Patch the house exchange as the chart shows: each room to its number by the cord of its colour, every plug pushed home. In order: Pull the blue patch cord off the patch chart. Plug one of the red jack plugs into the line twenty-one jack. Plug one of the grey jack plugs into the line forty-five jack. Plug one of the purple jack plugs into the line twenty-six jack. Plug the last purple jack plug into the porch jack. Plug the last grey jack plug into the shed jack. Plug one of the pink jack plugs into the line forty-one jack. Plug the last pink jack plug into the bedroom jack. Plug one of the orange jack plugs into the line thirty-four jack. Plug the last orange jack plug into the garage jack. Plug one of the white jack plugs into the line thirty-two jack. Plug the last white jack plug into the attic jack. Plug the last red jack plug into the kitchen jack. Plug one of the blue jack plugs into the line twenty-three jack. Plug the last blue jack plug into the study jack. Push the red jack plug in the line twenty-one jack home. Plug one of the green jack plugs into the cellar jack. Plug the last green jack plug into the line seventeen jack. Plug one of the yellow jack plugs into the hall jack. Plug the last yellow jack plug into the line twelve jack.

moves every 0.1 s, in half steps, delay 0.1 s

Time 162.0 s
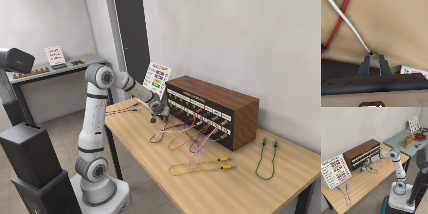C525 R490673557520582554406500535024e431566470

hold
hold
hold
R500498500500500500476
hold
hold
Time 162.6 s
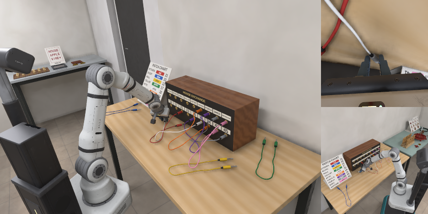C525 R490673557520582554406500535017e431566470

hold
hold
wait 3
R500478498
R501452498
R504424491500502500500
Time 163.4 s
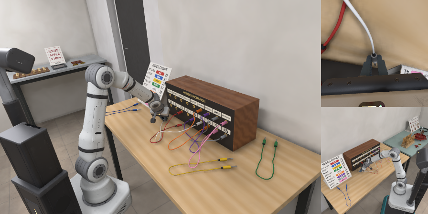C525 R490668557520582554406500535013e429565468

R508414482500506500500
R519414458500516500500
R530426437498526500500
R540440418498532500500
R546450407498536500500
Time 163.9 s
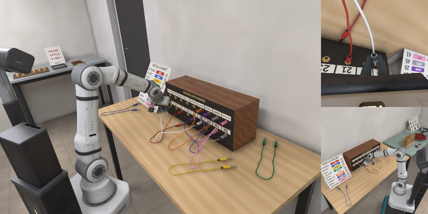C525 R496648545528582550413500550013e420561455

R546454401500538500500
R547456403500540500500
R547456403498540500500
R550458406498538499500
R560472426498534499500
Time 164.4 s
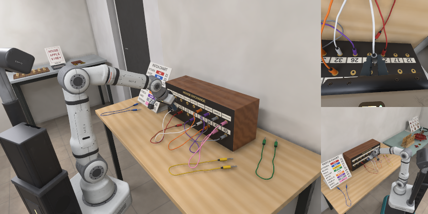C525 R509636520543582538435499576013e412559445

R571490454498528500500
R565510487498516500500
R545516506
R521512509500502498500
hold
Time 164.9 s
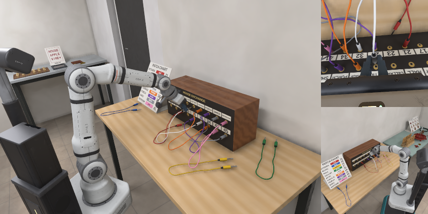C525 R522637516548582531445500584013e419560449

R500500502
hold
hold
R505496505
R511494510502498500500
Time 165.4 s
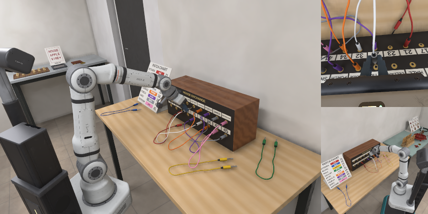C525 R522637516548582531446500584013e419560450

R515496513
R517498510
R519500512
R525500517
R525500517
